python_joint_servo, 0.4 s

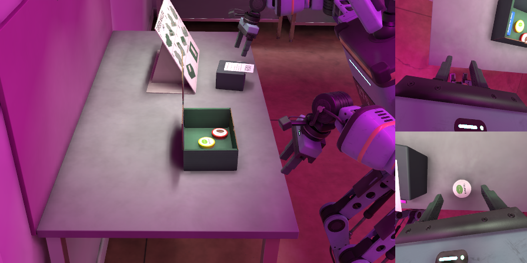R joints 91 98 -69 90 99 -70 -18, 405 -651 80, 27 4 -96, 15 -99 0, 85. L joints 118 74 -78 133 87 -77 55, 436 271 159, 36 -22 -90, -13 -97 19, 40. Torso joints 404. Base. Camera 751 1245 888, -7 -84 -54, -100 8 2
right.servo_j([1.587, 1.719, -1.206, 1.564, 1.720, -1.220, -0.315])
right.gripper.move(0.085)
left.servo_j([2.051, 1.292, -1.354, 2.325, 1.521, -1.346, 0.953])
left.gripper.move(0.040)
torso.move(0.404)
base.move(0.000, 0.000, 0.000)

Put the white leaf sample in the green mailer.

right.servo_j([1.517, 1.685, -1.282, 1.539, 1.726, -1.076, -0.329])
right.gripper.move(0.080)
